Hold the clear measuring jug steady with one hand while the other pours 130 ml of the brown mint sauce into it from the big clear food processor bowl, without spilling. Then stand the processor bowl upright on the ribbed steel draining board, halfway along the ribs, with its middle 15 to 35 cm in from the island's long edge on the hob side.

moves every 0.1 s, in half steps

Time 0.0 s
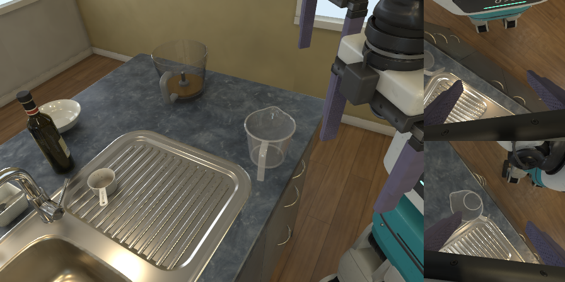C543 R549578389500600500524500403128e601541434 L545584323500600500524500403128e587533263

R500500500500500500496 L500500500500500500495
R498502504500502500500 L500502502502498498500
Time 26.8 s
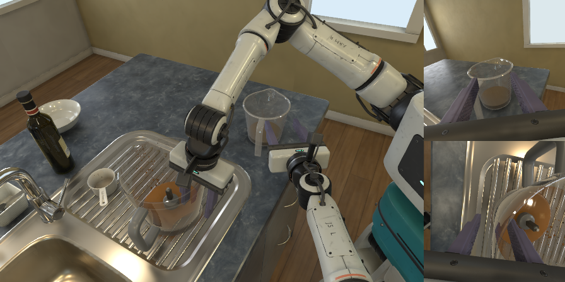C543 R481653357484599504416485552054e532564414 L538633408494517598600502506064e545609268

hold
R500492500500500502500
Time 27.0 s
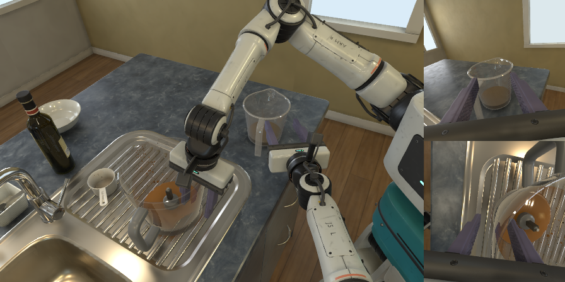C543 R481653357484599504416485552054e532564414 L538633408494517598600502506064e545609268

R502482500500500506500
R508466500497500512500
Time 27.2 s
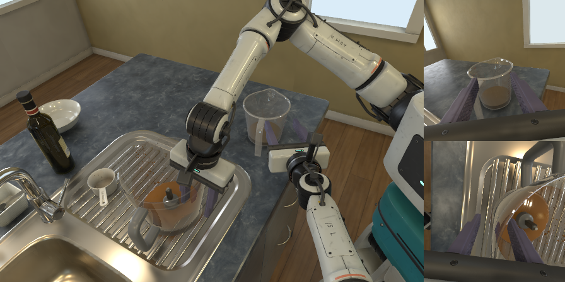C543 R481652357483599504416484552054e533563414 L538633408494517598600502506064e545609268

R510448498495500516500
R514430499495500518500e534480536
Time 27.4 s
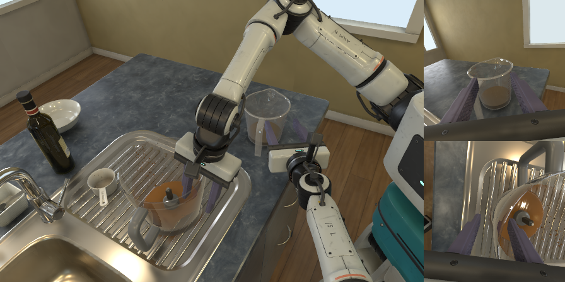C543 R482646357477597502417479552054e537560417 L538633408494517598600502506064e545609268

R518418499495500522500e536488544
R526412501495500522500e542484542
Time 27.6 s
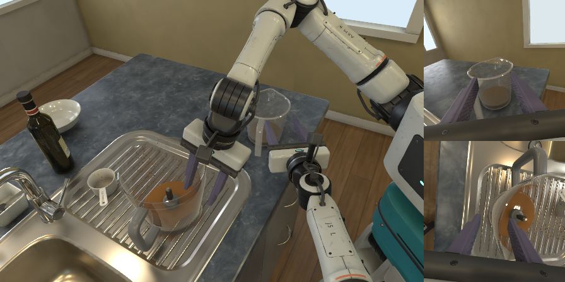C543 R484637357468595500419473552054e541559422 L538633408494517598600502506064e545609268

R532410503495500518500e547476534
R538414506497500512500e545478528
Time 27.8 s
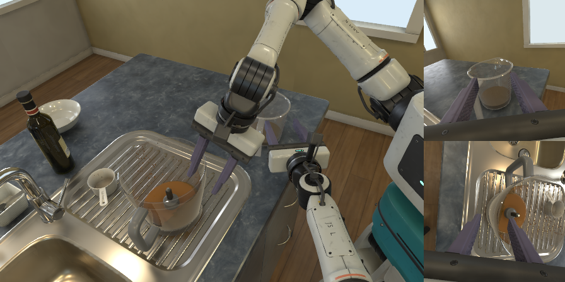C543 R488627357461592498421468553054e546556426 L538633408494517598600502506064e545609268

R542424508498500508500e539482524
R540438510e531486517
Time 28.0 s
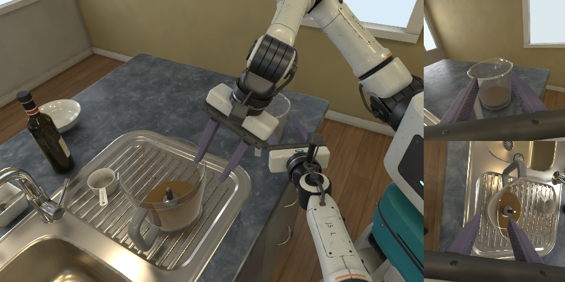C543 R491620358459591497422466553054e551554429 L538633408494517598600502506064e545609268

R534452509
R524470507
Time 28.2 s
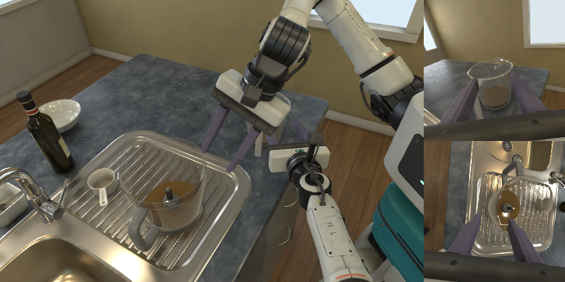C543 R496613359458590497423466553054e554553431 L538633408494517598600502506064e545609268

R514482503
R506490502
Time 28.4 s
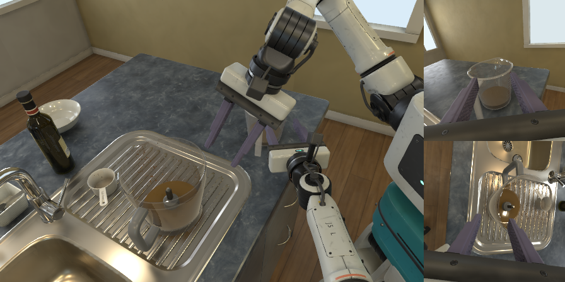C543 R498611360458591497423466553054e555553431 L538633408494517598600502506064e545609268

hold
hold
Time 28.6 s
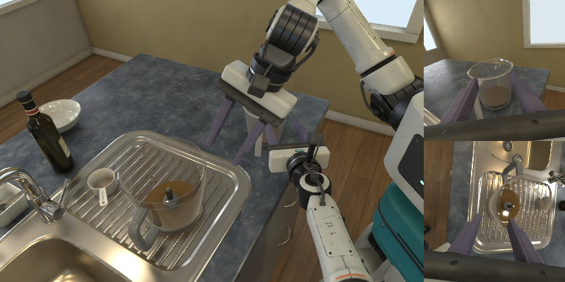C543 R498610360458591497422466553054e555552431 L538633408494517598600502506064e545609268

hold
hold
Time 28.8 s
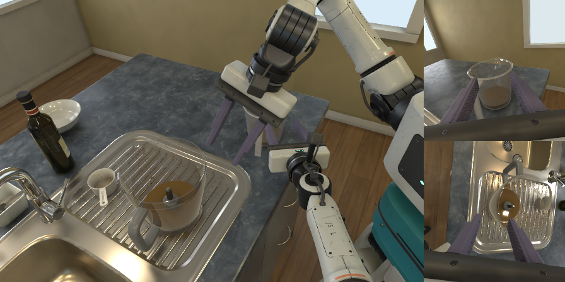C543 R498610360458591497422466553054e555552431 L538633408494517598600502506064e545609268

hold
hold
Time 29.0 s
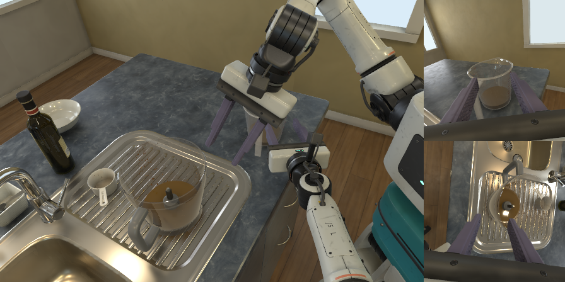C543 R498610360458591497422466553054e555552431 L538633408494517598600502506064e545609268

hold
hold
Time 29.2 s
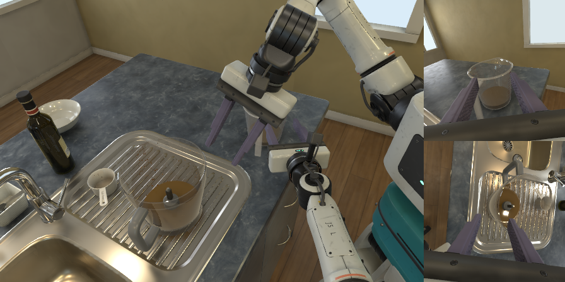C543 R498610360458591497422466553054e555552431 L538633408494517598600502506064e545609268

hold
hold
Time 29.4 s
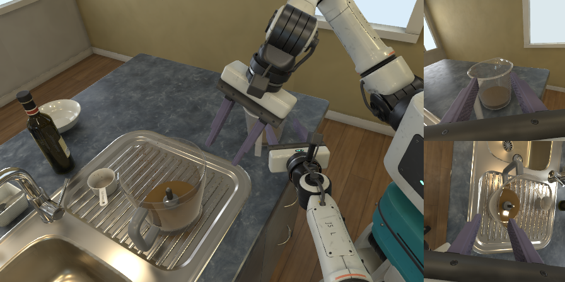C543 R498610360458591497422466553054e555552431 L538633408494517598600502506064e545609268

hold
hold
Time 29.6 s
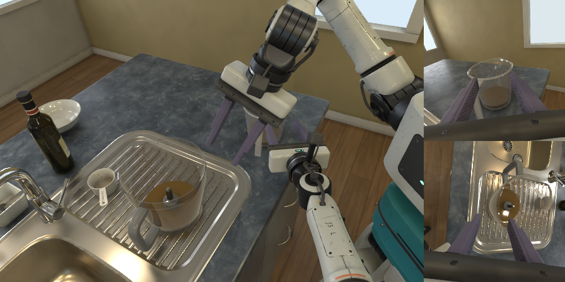C543 R498610360458591497422466553054e555552431 L538633408494517598600502506064e545609268

hold
hold
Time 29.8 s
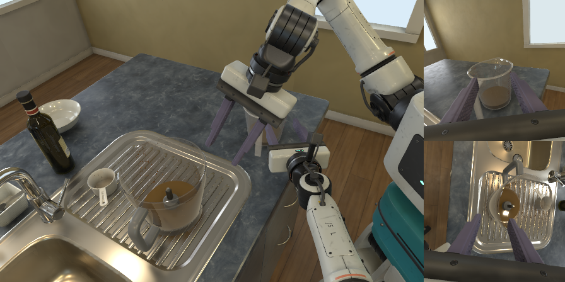C543 R498610360458591497422466553054e555552431 L538633408494517598600502506064e545609268

done
